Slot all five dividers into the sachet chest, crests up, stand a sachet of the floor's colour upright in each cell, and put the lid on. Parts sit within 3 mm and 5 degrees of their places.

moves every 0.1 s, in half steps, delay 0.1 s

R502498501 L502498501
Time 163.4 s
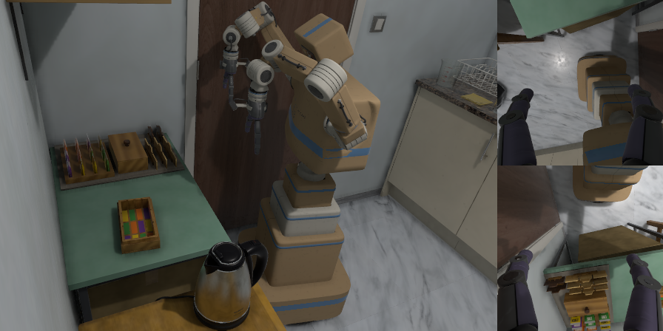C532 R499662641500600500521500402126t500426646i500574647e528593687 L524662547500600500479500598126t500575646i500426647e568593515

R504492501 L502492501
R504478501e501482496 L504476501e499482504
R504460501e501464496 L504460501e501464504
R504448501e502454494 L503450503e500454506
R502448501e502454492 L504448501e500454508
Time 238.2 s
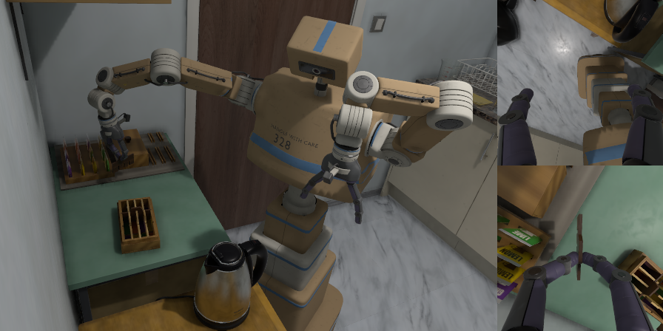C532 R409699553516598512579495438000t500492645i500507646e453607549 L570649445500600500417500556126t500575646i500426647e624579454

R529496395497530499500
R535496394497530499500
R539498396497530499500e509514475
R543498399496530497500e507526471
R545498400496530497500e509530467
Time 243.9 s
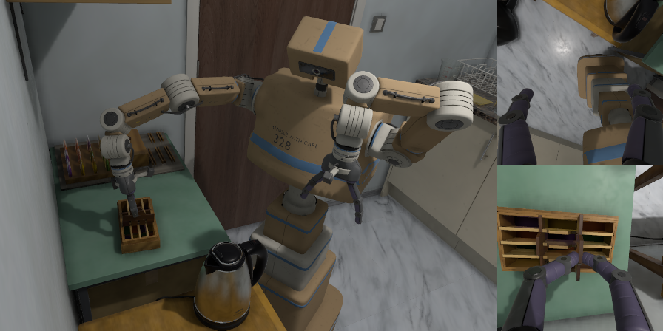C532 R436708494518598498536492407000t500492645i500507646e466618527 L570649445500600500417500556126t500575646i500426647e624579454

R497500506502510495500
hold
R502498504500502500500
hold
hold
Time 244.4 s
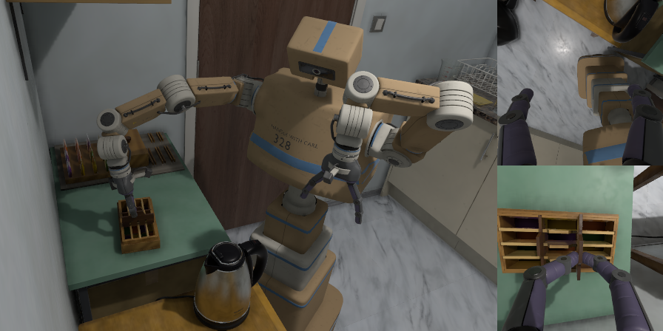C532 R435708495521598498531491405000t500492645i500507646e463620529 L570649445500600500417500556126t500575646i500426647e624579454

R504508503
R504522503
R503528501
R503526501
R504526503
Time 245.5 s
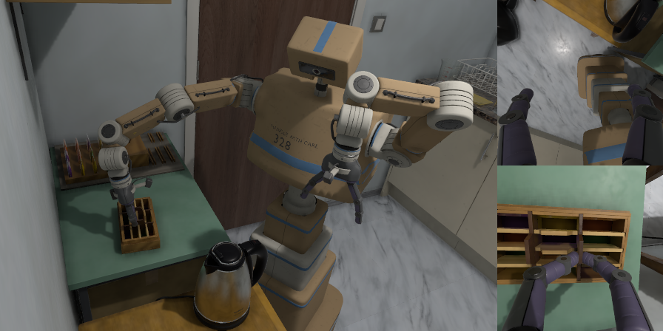C532 R435717494521598498531491405000t500492645i500507646e462627529 L570649445500600500417500556126t500575646i500426647e624579454

R502496504503500501500t500501500i500499500
Rt500498500i500502500
R502494504t500496500i500504500
R504488503t500493500i500507500
R504480503t500492500i500508499
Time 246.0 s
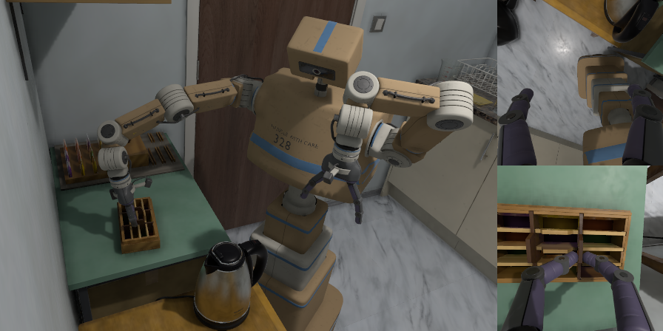C532 R434717494520598499531493405008t500487645i500511646e462627529 L570649445500600500417500556126t500575646i500426647e624579454

R505468502t500496501i500506500
R505456502i500503500
R504444503
R505438504
R505444504
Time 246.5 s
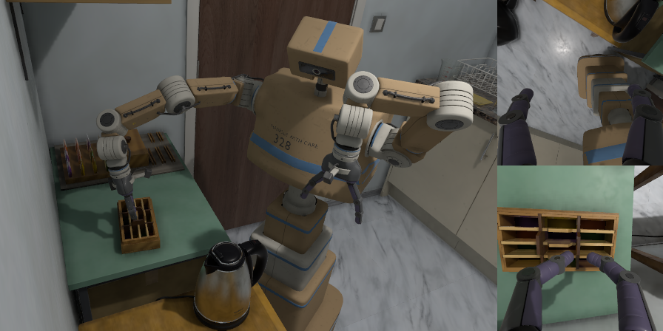C532 R434705494520598499531492405017t500483646i500517646e463618530 L570649445500600500417500556126t500575646i500426647e624579454

R504456503e494486510
R504474503e492502507
hold
hold
hold
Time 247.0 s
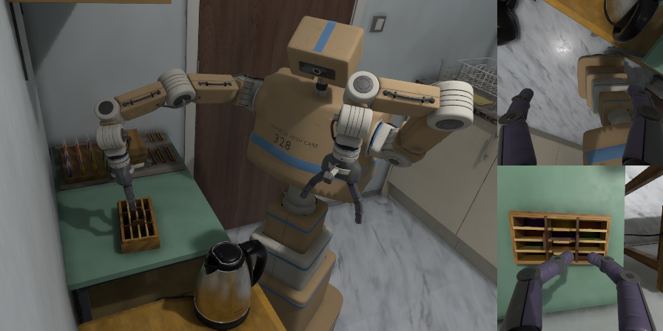C532 R434699494520598499531493405017t500483646i500517646e463616531 L570649445500600500417500556126t500575646i500426647e624579454

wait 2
B498498502
B493493510
B485487522
B477479533
B471472542
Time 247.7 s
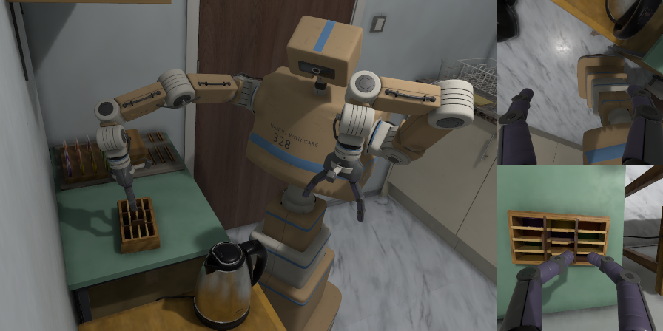C532 R436699493520598500535493407017t500483646i500517646e463616532 L574649451500600500414500552126t500575646i500426647e629579466

B465466551
B459461560
B456458565
B454455568
B453454570
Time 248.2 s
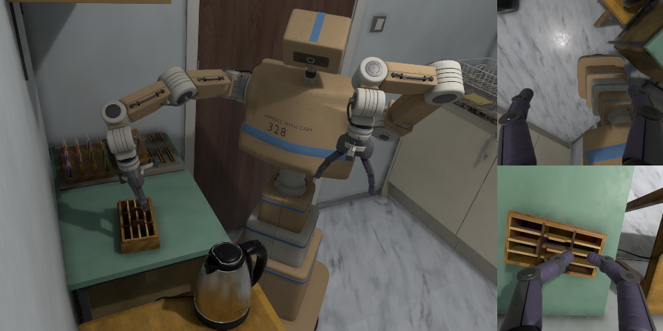C532 R444699494520598504554493416017t500483646i500517646e462616537 L588649480500600500406500533126t500575646i500426647e638579508

B455455567
B457457564
B460461559
B464466552
B470471544
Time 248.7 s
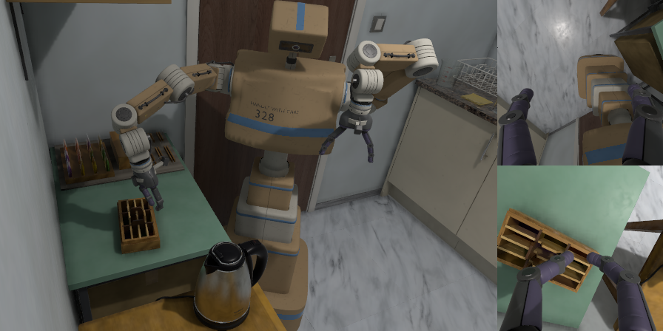C532 R452699496519598509572493431017t500483646i500517646e459616541 L595649516500600500400500510126t500575646i500426647e638579553

B477478534
B485486522
B493493510
hold
hold
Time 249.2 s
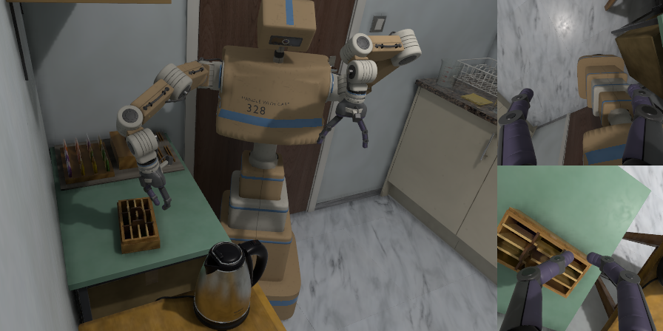C532 R455699496518598510578493438017t500483646i500517646e458616542 L595649530500600500400500501126t500575646i500426647e635579567

hold
hold
hold
hold
hold
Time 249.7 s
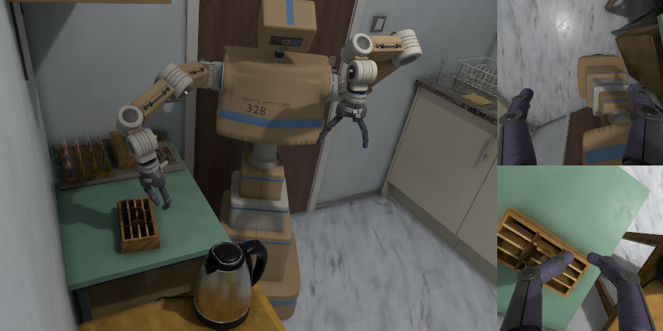C532 R455699496518598510578492438017t500483646i500517646e459616542 L595649530500600500400500501126t500575646i500426647e636579567

R482498519498494502500t500501500i500499500
R459498535494486502500t500507498i500491497e512480503
R436500553492478503500t500503500i500496500e514472505
R421500564490474505500t500507498i500491497e512482503
R414500568490472505500t500499501i500501502
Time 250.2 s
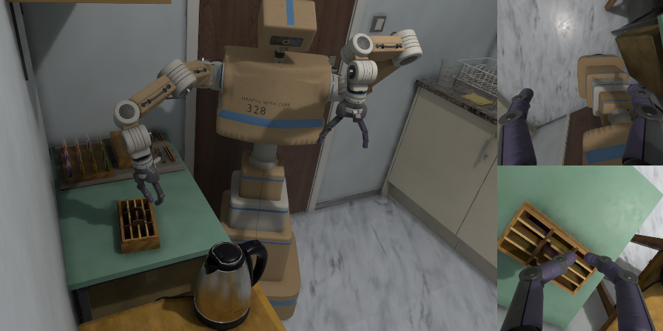C532 R444700504515599508585491448008t500488645i500512645e462611543 L595649530500600500400500501126t500575646i500426647e636579567

R410500567490470505500
R411502565490470505500t500497501e477494506
R410502567490470505500
R412500567492470505500i500501500
R410500569491470507500e451498514
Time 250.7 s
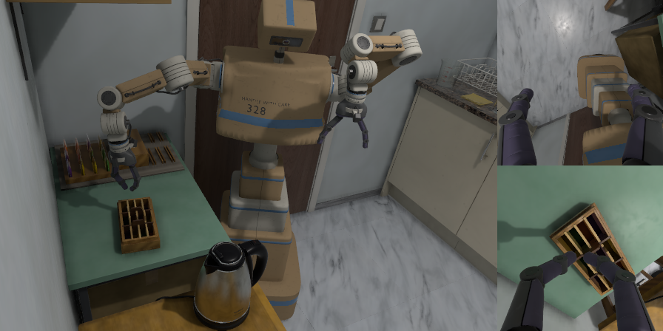C532 R420701521510599500596490473009t500487646i500512647e456610545 L595649530500600500400500501126t500575646i500426647e636579567

R412502567489472507500e444496520
R415500566490472505500
R410500567490470505500e430508529
R413500565490470505500e425504538
R412502567490470505500e422508546
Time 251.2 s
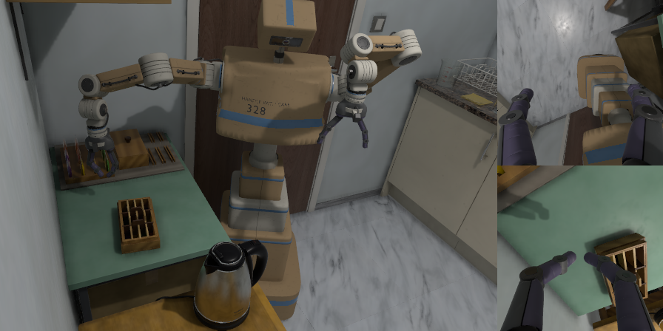C532 R396702538507599493600493501010t500487646i500513647e438610553 L595649530500600500400500501126t500575646i500426647e636579567

R412502567489472507500e422514552
R413500565489472507500e421510564
R413500565488472505500e418514578
R413500565488472505500e419522590
R417500564489472507500e424534594
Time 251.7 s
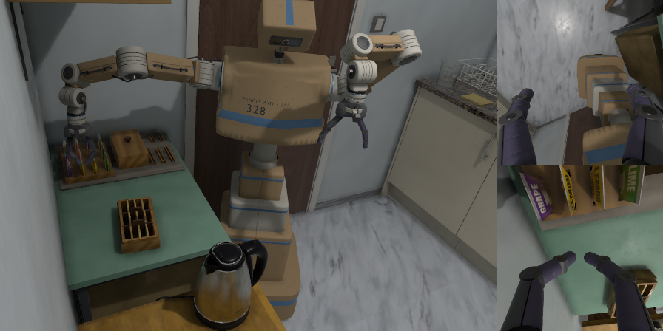C532 R372703555506599485596498528010t500487646i500513647e415614572 L595649530500600500400500501126t500575646i500426647e636579567

R434500551492478505500e443534586
R451498538494484506500e458526575
R474498520496492504500e478514544
hold
R502496500
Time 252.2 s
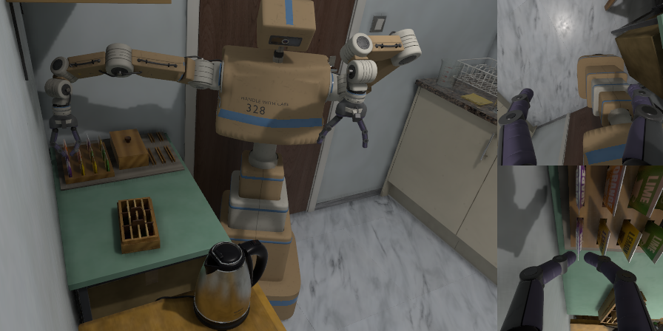C532 R358704565506598480591503542010t500486646i500513647e406619587 L595649530500600500400500501126t500575646i500426647e636579567

hold
R502496502
hold
R502504502498500502500t500505500i500495500
R502520500496500504500
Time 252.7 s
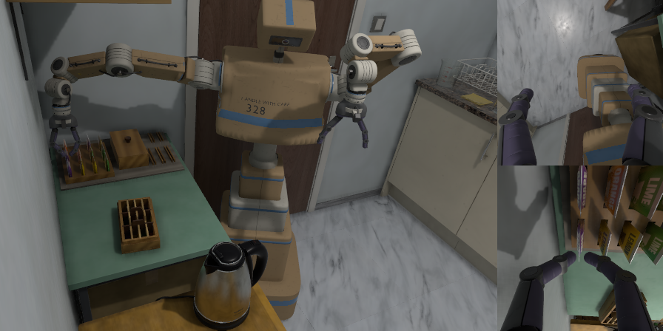C532 R358704565505598480591504542010t500487646i500513647e406619587 L595649530500600500400500501126t500575646i500426647e636579567

R502530498496500506500t500505500i500495500
R502530500t500505500i500494500
R502522500t500502499i500496498
Rt500509496i500485493
Rt500518490i500474484
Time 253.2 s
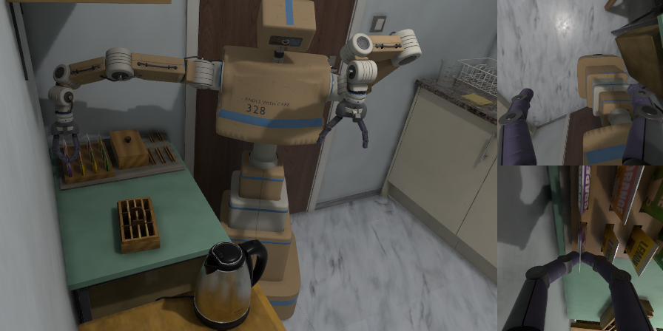C532 R357711564503597477591507542000t500492646i500508647e406622585 L595649530500600500400500501126t500575646i500426647e636579567

Rt500523486i500468479
Ri500469480
Rt500522487
Rt500521488
hold
R502494502
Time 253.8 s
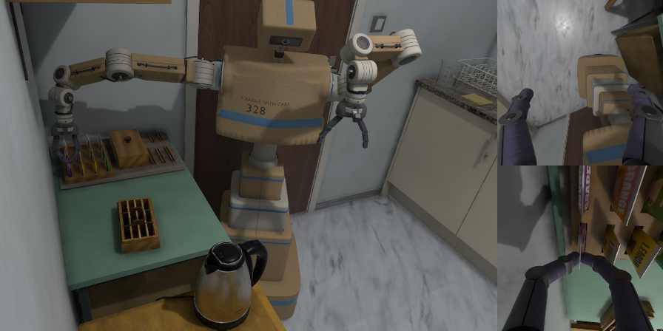C532 R357711564503597478591507542000t500493645i500506646e406622585 L595649530500600500400500501126t500575646i500426647e636579567

R502486502
R504468502
R506446500
R519438483500502500500
R543444459498502498500
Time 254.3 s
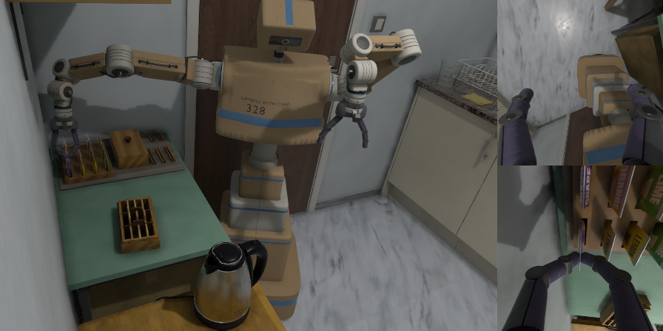C532 R359702563503597477591507541000t500493645i500506646e409616583 L595649530500600500400500501126t500575646i500426647e636579567

R563462441498502498500
R572478429498502496500
R576488426496502496500
R574490428496502496500
R576490426496504496500
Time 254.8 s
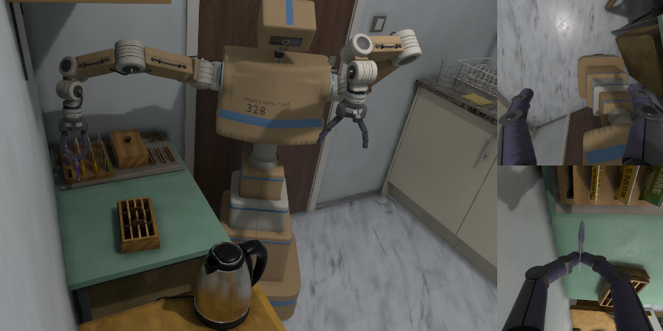C532 R376697544504597475592506539000t500493645i500506646e423607566 L595649530500600500400500501126t500575646i500426647e636579567

R576490426
R574490426496502496500
R572490427496502496500
R574490428496504496500
R574490428
